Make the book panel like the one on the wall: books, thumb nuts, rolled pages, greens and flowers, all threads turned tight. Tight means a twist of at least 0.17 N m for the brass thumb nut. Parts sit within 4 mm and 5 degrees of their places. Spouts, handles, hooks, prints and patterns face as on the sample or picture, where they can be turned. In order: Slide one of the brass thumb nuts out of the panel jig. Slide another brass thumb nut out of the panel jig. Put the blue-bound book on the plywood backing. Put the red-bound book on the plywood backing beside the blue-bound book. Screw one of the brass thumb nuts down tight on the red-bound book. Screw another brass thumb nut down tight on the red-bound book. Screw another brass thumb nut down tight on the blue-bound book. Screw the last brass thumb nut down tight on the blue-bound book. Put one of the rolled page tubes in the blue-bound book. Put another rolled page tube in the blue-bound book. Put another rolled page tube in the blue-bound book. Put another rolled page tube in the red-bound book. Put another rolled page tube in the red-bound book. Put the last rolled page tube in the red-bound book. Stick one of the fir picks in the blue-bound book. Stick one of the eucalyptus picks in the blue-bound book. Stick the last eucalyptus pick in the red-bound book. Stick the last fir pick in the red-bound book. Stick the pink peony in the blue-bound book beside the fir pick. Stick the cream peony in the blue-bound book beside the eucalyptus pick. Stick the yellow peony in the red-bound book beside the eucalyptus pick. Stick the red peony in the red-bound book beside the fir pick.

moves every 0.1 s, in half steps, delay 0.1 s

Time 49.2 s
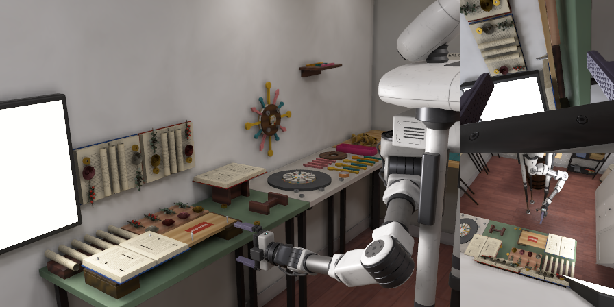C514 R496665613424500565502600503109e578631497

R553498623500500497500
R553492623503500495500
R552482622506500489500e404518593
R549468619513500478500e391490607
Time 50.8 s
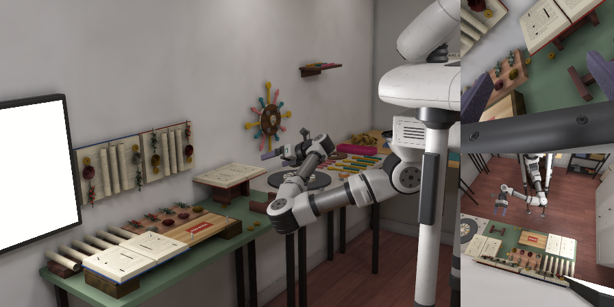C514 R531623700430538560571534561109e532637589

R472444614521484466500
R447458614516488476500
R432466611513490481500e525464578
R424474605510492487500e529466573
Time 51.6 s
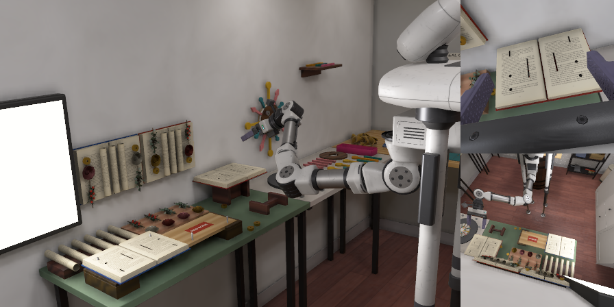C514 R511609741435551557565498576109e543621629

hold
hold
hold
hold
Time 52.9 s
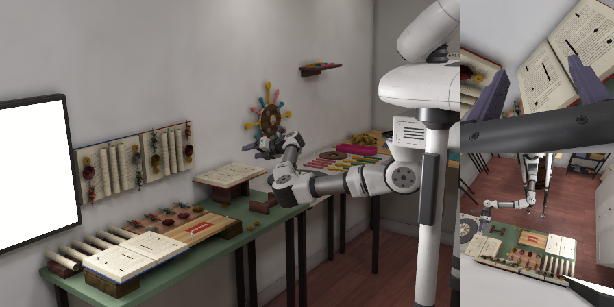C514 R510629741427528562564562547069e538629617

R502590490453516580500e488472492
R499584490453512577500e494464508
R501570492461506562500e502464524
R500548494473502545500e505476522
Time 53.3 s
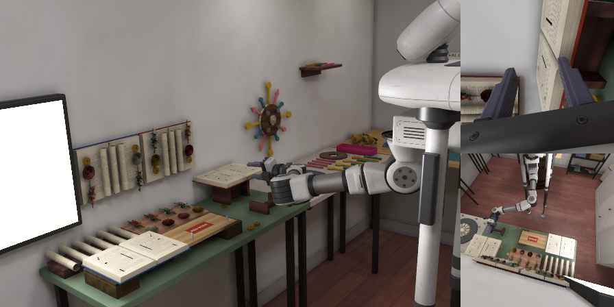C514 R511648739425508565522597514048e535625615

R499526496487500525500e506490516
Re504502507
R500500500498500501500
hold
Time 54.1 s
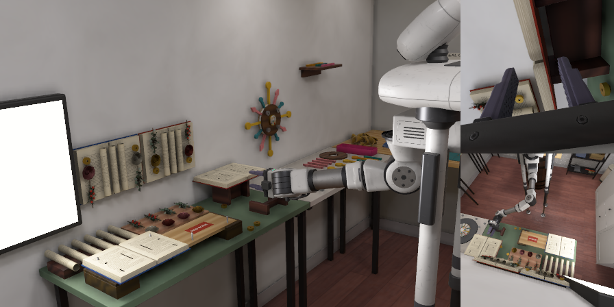C514 R511655739424500565501600500048e536622618

R472500526
R473500523
R476502521
R486502512
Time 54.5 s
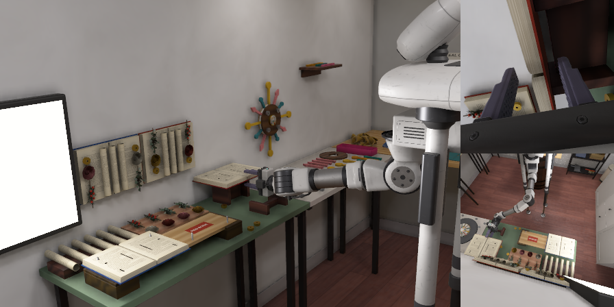C514 R505655743424501565502600500048e539622622

R494500505
hold
R500500500500500500460
R502500499498500501460
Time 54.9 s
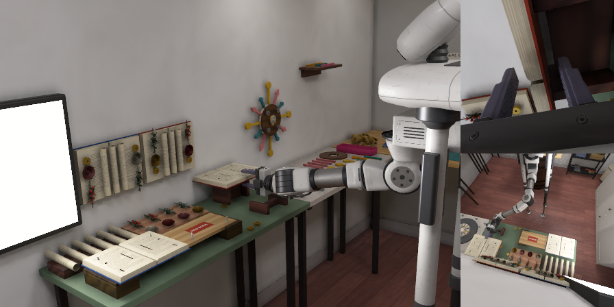C514 R503655745424501565502600500048e539622623

R500500500498500501460
hold
hold
R500500500502500499466
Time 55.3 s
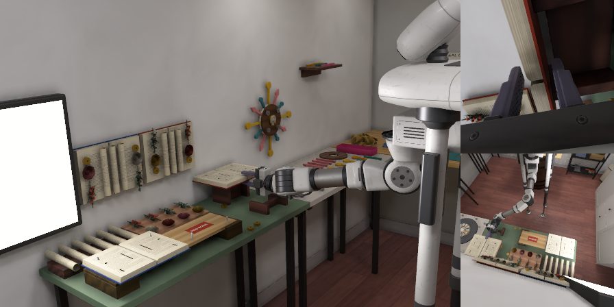C514 R503655745424501565501600500026e539622623

hold
hold
R500490500
R500472500
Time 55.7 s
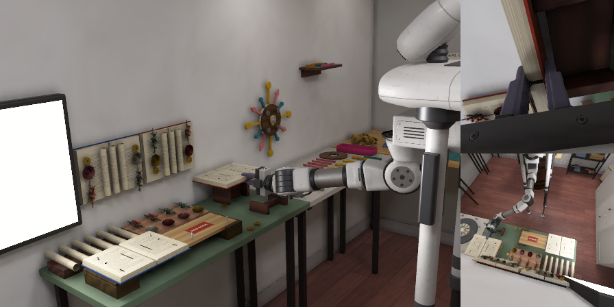C514 R503655745424501565501600500018e539622623

R500464500
hold
R502488499
hold
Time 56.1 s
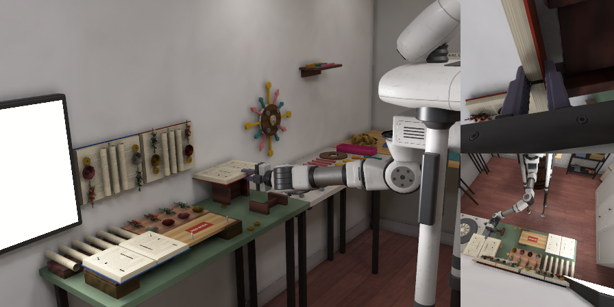C514 R503651745424503565503600499018e538619622

hold
hold
R500496500504500505500
R504496486
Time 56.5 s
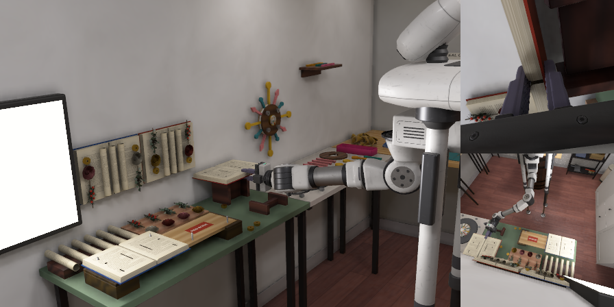C514 R503651745424503565503600500018e538619622

R511498464
R508498430e468468451
R496500400e457458426
R481500382501498504500e456464409
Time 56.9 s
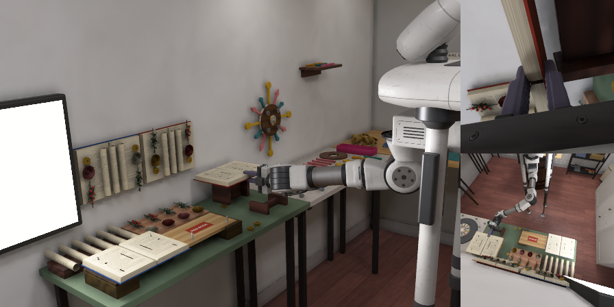C514 R505651736425501566502600500018e535618617

R471504377e460482395
R467502378e467488391
R467504376
R467502376
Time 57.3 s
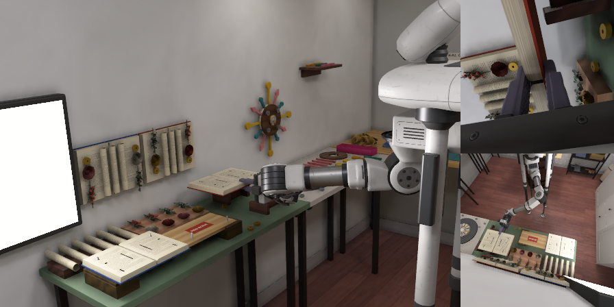C514 R499652709424501565501600500018e526611592

R467504378
R467504378
R467502378
R467502376
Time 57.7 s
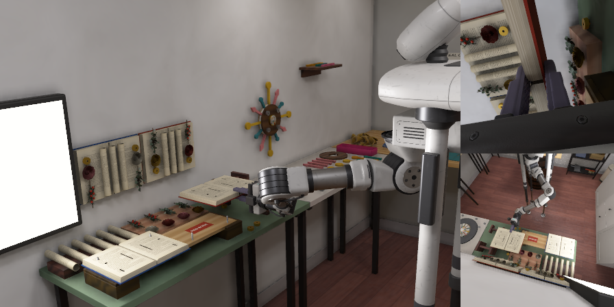C514 R494652688424501565501600500018e524608575

R467502376e517486385
R468502377e526496380
R467502378e532494380
R464502381e538488391
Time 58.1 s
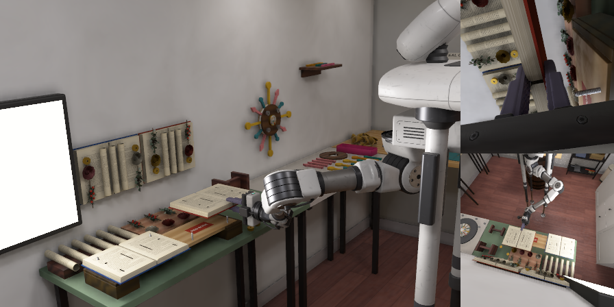C514 R487653661425500566501600500018e529604546

R456502385e540482405
R453502403e535484425
R454502428e527492448
R468500459e515502474
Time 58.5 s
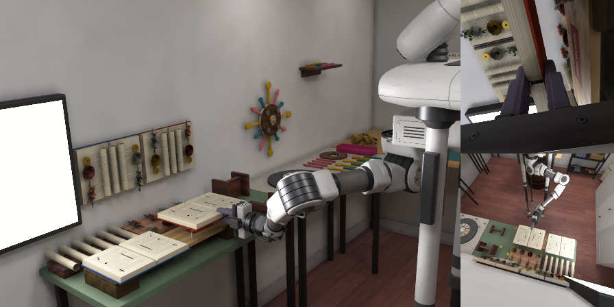C514 R479654642425500566501600500018e535601533

R483498483e507502486
Re503502495
R500496500
hold
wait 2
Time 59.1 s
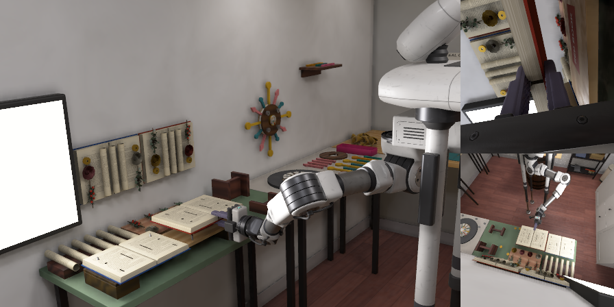C514 R476655639424500565501600500018e537600530

R500494500
hold
hold
R501496502
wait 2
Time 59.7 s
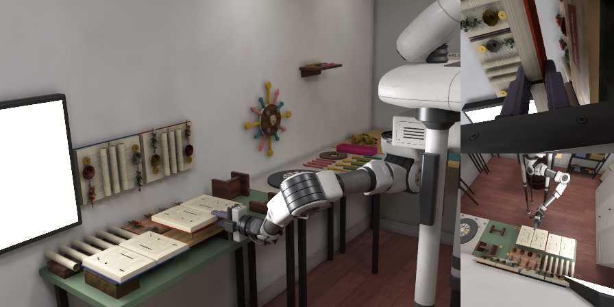C514 R476654639424500565501600500018e537600530

R500512500503502503500
R500524500
R500530500
R502520499
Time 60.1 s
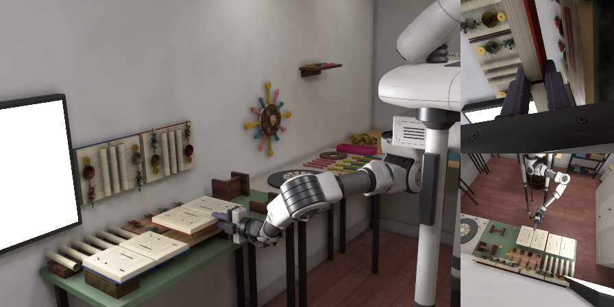C514 R476658639425500566500600501018e536603530

R502516499
R500514500
hold
R500500500
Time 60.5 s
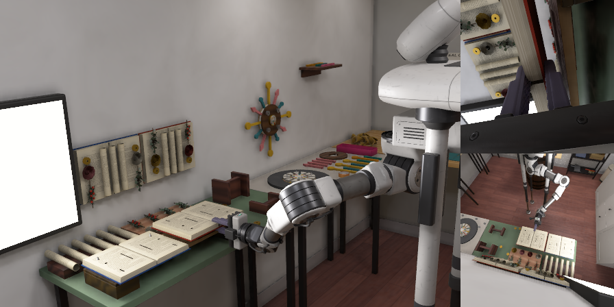C514 R476661639424500566500600501018e536606531

hold
hold
hold
R500506500
R501516502
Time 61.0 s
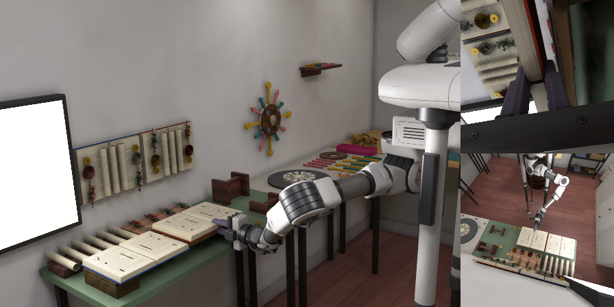C514 R476662639424500566500600500018e536606531

R501524502
R500524500500500500519
hold
R502502499
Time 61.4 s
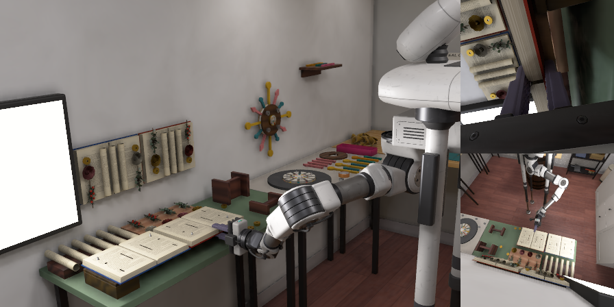C514 R476667639425500566501600500018e536610532

hold
hold
hold
hold
hold
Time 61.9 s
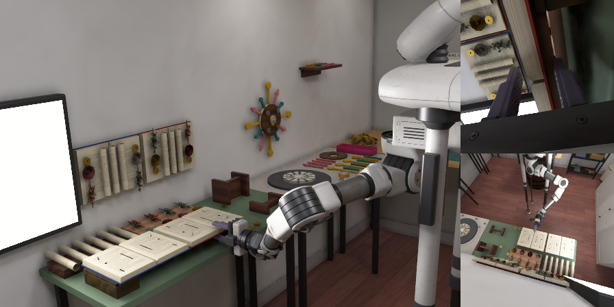C514 R476667639425500566500600501037e536610531

hold
hold
R498502501
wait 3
R518500484
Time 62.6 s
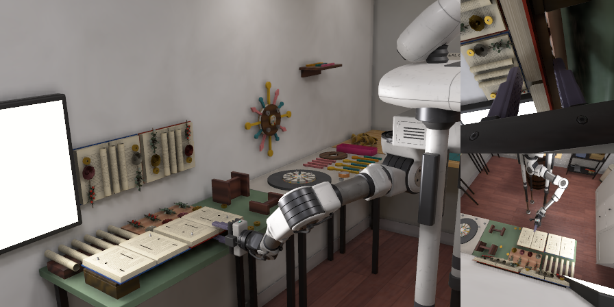C514 R476667639425500566500600501037e536610532

R538498467
R553490452
R558480448
R550470457
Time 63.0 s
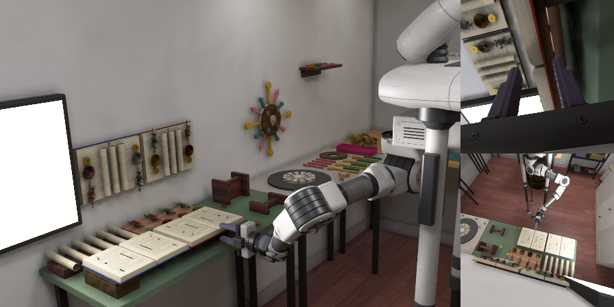C514 R485665631424500566500600500037e541607524

R536468469
R518478484
R506490495
hold
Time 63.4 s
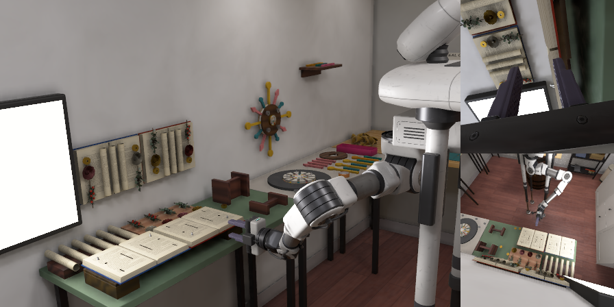C514 R490660627425500566500600500037e544603519

hold
hold
R500498503501500502500
R500484516505502503500
R501456538511506506500
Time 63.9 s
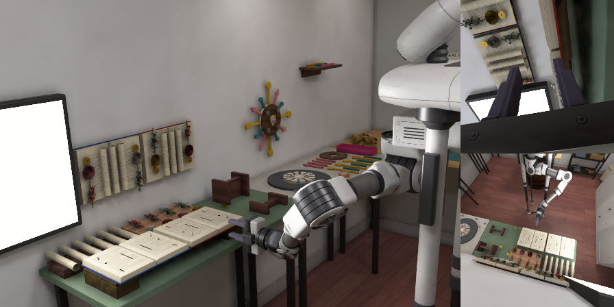C514 R490660627425499566500600501037e544603519

R505418567519512510500e478484530
R514380593530516514500e467476547
R527344617543522516500e458470562
R540312629554530511500e457468576
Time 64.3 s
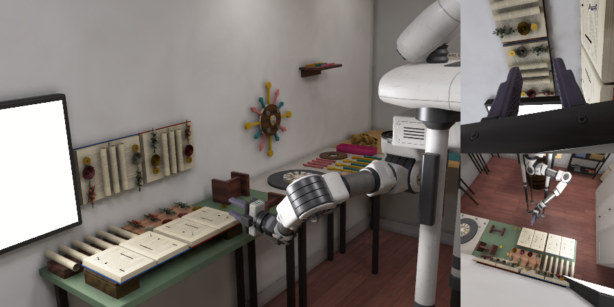C514 R492642642431483570493598517037e540600525

R551286627565538505500e461458578
R562276615571544494500e467452578
R573276598574552484500e476448576
R584276583572558480500e482446574
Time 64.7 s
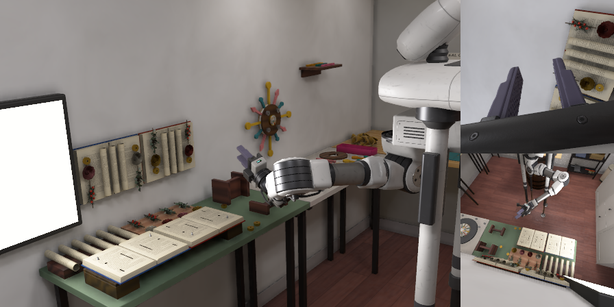C514 R502600666450450571503581559037e532593540

R600278567573566477500e487446574
R615280551571574476500e492444573
R628286535567580477500e497446574
R639292518563584478500e503444571
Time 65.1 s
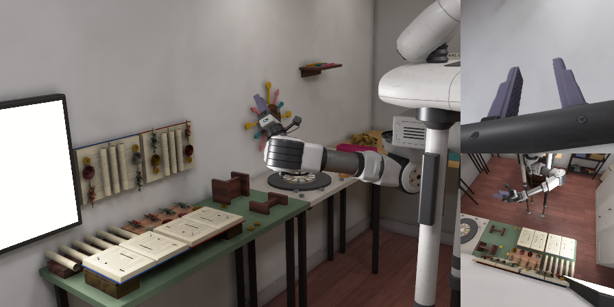C514 R526550679473422556553537577037e529579558

R643306501558586479500e507446570
R644322484554588483500e511450565
R638342471548586485500e514454559
R626364460542580488500e516458552
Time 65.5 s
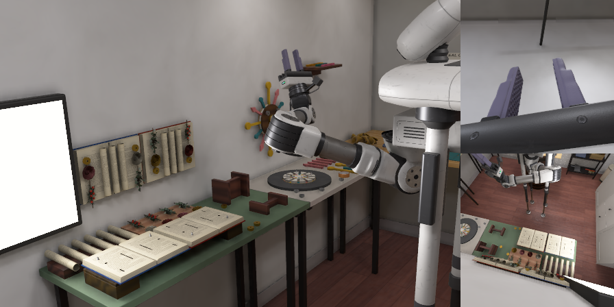C514 R554514677489407535592504539037e531568571

R610386456536572490500e517462544
R594408456529562494500e516470537
R574428460523552496500e512478529
R556448467517538498500e510482521
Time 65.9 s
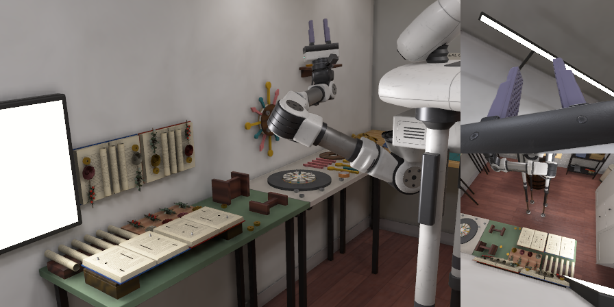C514 R574494668496402518600495496037e534562579

R534468478511524498500e506488513
R516486488506512500500
R503496497
R499500498500500500500
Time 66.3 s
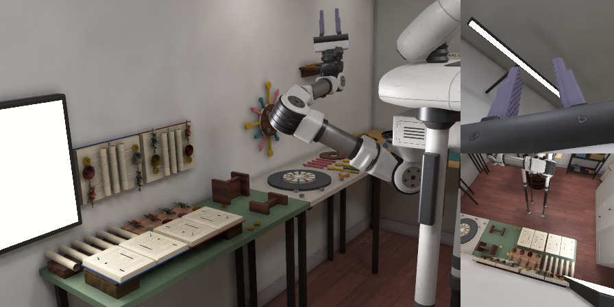C514 R578490665497401513599495484037e535560581

R500500500
hold
hold
R507494496503504500500
R522482486507514499500
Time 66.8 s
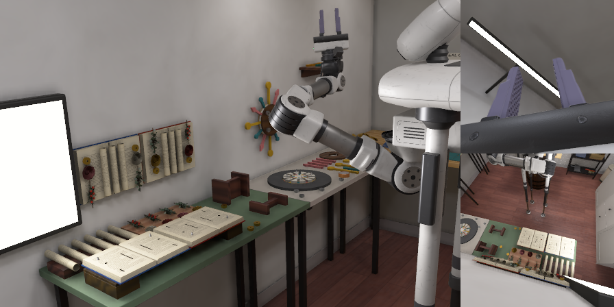C514 R578490665497401513599495484037e535561581

R542464469511528498500
R560448451517542498500
R572432427526556499500
R578422404533568498500
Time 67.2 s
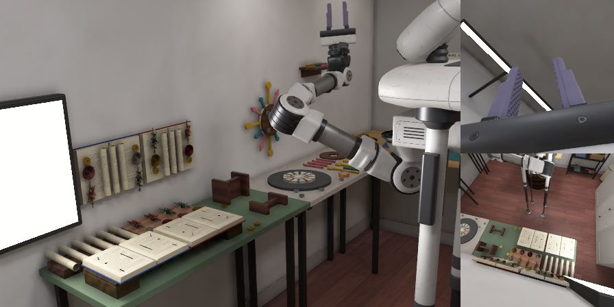C514 R586484659497400506594495467037e535561585

R574418378537578497500
R561418353541586499500
R537422331546592498500e518510579
R507432318551596498500e523512585
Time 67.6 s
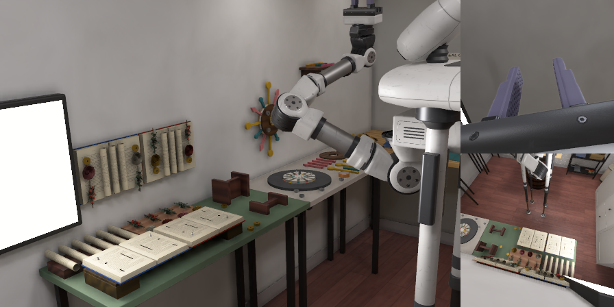C514 R600468636493402484565508425037e537562598

R472448313556596497500e529514586
R439466318557594496500e534514582
R408484331557590496500e537514579
R384502352559586494500e538514575
